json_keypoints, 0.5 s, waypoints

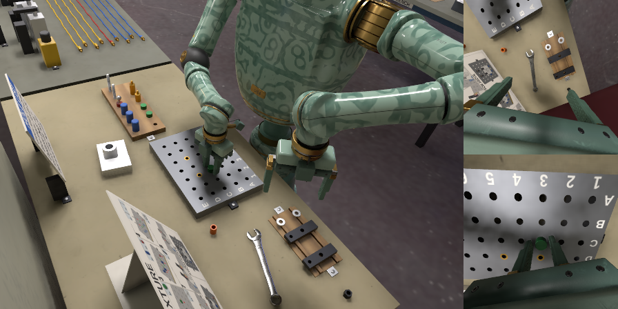R 348 32 904, 1 0 -100, -8 100 -1, 32. L 386 333 1106, -1 1 -100, -65 76 1, 110. Base. Camera 871 563 1681, -54 -47 -69, -72 68 10
{"right": {"points": [346.3, 32.3, 1023.7, 350.1, 5.6, 903.8, 345.9, 57.9, 903.5]}, "left": {"points": [387.3, 332.0, 1226.1, 343.5, 381.9, 1106.8, 428.6, 283.6, 1105.3]}, "base": [0.0, 0.0, 0.000]}

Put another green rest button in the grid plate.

{"right": {"points": [345.0, -32.3, 1059.8, 349.2, -61.7, 939.9, 344.5, -3.5, 939.7]}, "left": {"points": [387.2, 331.8, 1226.2, 343.5, 381.8, 1106.9, 428.5, 283.4, 1105.4]}}
